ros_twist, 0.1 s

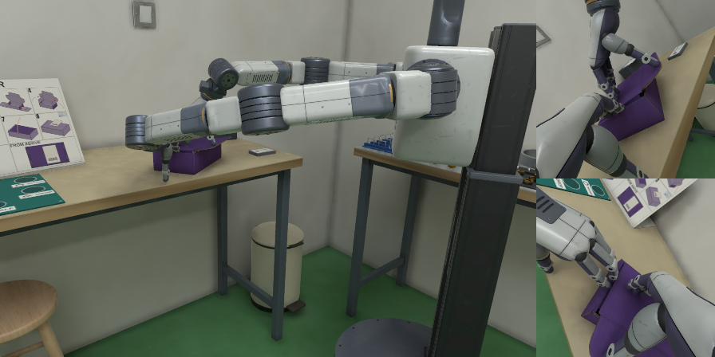R 698 65 911, -9 -2 -100, 99 8 -9, 96, tips 16 -12 123, 21 106 124, 4 107 125, -12 107 121, -28 105 102. L 722 165 868, 15 -44 -88, -24 85 -47, 96, tips 15 12 123, 20 -105 124, 4 -108 125, -13 -107 122, -28 -103 103. Camera 98 1114 1186, 31 -90 -31, -94 -34 3

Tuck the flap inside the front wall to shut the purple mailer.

right_twist: {linear: {x: -0.006, y: 0.000, z: -0.024}, angular: {x: 0.05, y: -0.45, z: -0.01}}
right_gripper: {position: 0.096}
right_thumb: {thumb_x: -0.009, thumb_y: -0.008, thumb_z: 0.003}
right_index: {index_x: 0.000, index_y: 0.000, index_z: 0.000}
right_middle: {middle_x: 0.000, middle_y: 0.000, middle_z: 0.000}
right_ring: {ring_x: 0.000, ring_y: 0.000, ring_z: 0.000}
right_little: {little_x: 0.000, little_y: 0.000, little_z: 0.000}
left_twist: {linear: {x: 0.000, y: 0.000, z: 0.000}, angular: {x: 0.00, y: 0.00, z: 0.00}}
left_gripper: {position: 0.087}
left_thumb: {thumb_x: 0.000, thumb_y: 0.000, thumb_z: 0.000}
left_index: {index_x: 0.000, index_y: 0.000, index_z: 0.000}
left_middle: {middle_x: 0.000, middle_y: 0.000, middle_z: 0.000}
left_ring: {ring_x: 0.000, ring_y: 0.000, ring_z: 0.000}
left_little: {little_x: 0.000, little_y: 0.000, little_z: 0.000}
